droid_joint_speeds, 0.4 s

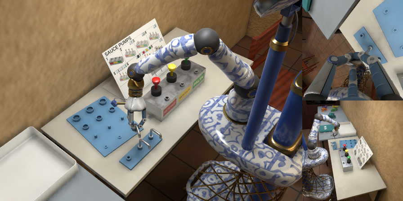R joints -56 33 -21 101 48 57 79, 359 396 995, -25 38 -89, 26 -86 -45, 0, tips 0 -3 145, 6 5 146, -6 5 144. Torso joints 579. Base. Camera -317 1070 2153, 45 -53 -72, -77 -64 -1

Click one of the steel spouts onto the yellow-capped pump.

[0.09, 0.40, 0.27, -0.24, 0.31, -0.16, -0.27, 0.87, 0.000, 0.000, 0.000, 0.000, 0.000, 0.000, 0.000, 0.000, 0.000, 0.000, 0.000, 0.000, 0.000]
